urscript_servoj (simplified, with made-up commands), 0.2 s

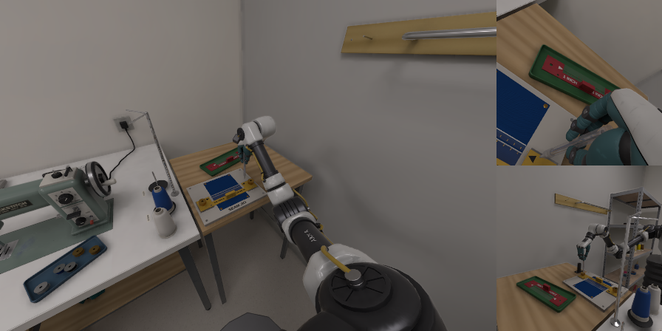R joints 45 31 85 28 -94 1, 580 -439 141, 0 0 -100, 100 -8 0, 2, tips 15 38 124, 24 56 126, 7 55 125, -10 43 56, -22 42 51. Torso joints 443. Base. Head -38 35. Camera 63 -59 566, 65 -50 -58, -61 -79 0
servoj([0.7849, 0.5406, 1.4910, 0.4853, -1.6363, 0.0231])
rq_move(250)
set_thumb([0.015, 0.038, 0.124])
set_index([0.024, 0.056, 0.126])
set_middle([0.007, 0.055, 0.125])
set_ring([-0.010, 0.043, 0.056])
set_little([-0.022, 0.042, 0.051])
set_torso([0.443])
set_base([0.000, 0.000, 0.0000])
set_head([-0.6568, 0.6094])

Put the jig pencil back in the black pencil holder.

servoj([0.7915, 0.6219, 1.5299, 0.5260, -1.6866, 0.0786])
rq_move(255)
set_thumb([0.016, 0.052, 0.119])
set_index([0.022, 0.048, 0.122])
set_middle([0.006, 0.047, 0.121])
set_base([0.000, 0.000, 0.0005])
